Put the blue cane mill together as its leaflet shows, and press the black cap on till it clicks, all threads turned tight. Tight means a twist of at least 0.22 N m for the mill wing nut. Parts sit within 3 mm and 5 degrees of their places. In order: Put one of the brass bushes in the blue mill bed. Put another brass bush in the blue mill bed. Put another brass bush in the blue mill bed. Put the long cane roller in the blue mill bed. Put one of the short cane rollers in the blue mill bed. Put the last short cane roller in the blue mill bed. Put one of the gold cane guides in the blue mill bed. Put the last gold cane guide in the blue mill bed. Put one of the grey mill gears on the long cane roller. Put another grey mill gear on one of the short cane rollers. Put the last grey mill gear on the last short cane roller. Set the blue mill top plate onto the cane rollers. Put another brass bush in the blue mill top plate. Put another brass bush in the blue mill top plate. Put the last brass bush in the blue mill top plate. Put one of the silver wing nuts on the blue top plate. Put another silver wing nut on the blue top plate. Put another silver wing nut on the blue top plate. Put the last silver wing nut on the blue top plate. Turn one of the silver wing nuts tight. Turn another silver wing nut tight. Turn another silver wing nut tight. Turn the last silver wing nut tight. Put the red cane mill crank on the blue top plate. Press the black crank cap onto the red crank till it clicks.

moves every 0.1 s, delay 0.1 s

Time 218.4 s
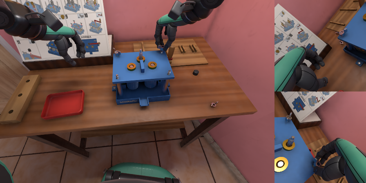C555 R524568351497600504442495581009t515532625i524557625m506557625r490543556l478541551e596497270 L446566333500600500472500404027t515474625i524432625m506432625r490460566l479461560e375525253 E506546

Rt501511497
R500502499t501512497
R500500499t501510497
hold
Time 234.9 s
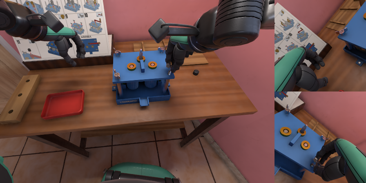C555 R527565320500600504490496599009t515533624i524557626m506557625r490542556l478542551e610507262 L446567333500600500472500404027t515474625i524432626m506432625r490459566l478461560e375526253 E506546

hold
R499502501 L499500500
R498505501
R498506501e499499502
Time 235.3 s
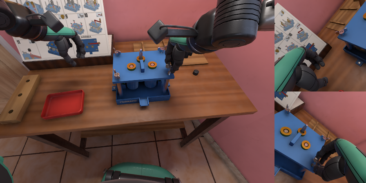C555 R527566320500600505490495599009t515533624i524557626m506557625r490542556l478542551e609508263 L446567333500600500472500404027t515474625i524432626m506432625r490459566l478461560e375526253 E506546

R499506500e499498501
R500507500
R500508499
R500505499
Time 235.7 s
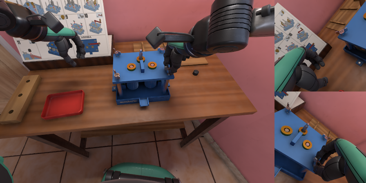C555 R527569321500600505490495599009t515533624i524557626m506557625r490542556l478542551e609508264 L446567333500600500472500404027t515474625i524432626m506432625r490459566l478461560e375526253 E506546

hold
Rt501510497i498493497r500501500
hold
Rt501507498i498494498m500495498
Rt500503499i500498499m500498499
Rt500499500i501500500m500501500r500499500
Rt500499500i501501500m500501500
Rt500498500i500502500m500502500
Rt500497500i500502500m500502500
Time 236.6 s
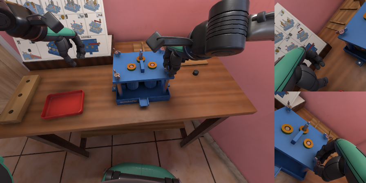C555 R527570321500600505490495599012t515532624i525559626m506559626r490542556l478542551e609508264 L446567333500600500472500404027t515474625i524432626m506432625r490459566l478461560e375526253 E506546

Rt500494500i500507500m500507500r500500501l500499501
Rt500494500i499508500m500510499r500499502l501497503
Rt500497500i499506500m500507499r500499506l500499504
Rt500499500m500502500l500499503
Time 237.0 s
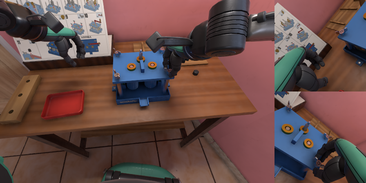C555 R527570321500600505490495599024t515527624i524566626m506566626r490542557l478541552e609508264 L446567333500600500472500404027t515474625i524432626m506432625r490459566l478461560e375526253 E506546

R500498500l501499505 L503499501
R500491500500498500500r500500502l501499504 L514496505502498499500
R500483500501496500500r500500502l501500504 L527492510505497499500
R501483500502490501500r500500502l500500502 L541490515506496499500
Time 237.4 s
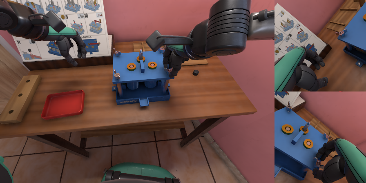C555 R527569321500600504489496599027t515526624i524568626m506568626r490541562l479539557e609508264 L448567334501600501473501404027t515474625i524432626m506432625r490459566l478461560e376526255 E506546

R502488499503484501500r500500502 L549491518507495499500
R502493500504481501500 L550492519507495498500
R501495500504481501500r500499502 L547492518507496498500e529488540
R500495499503481502500 L538492514506496499500e526489532
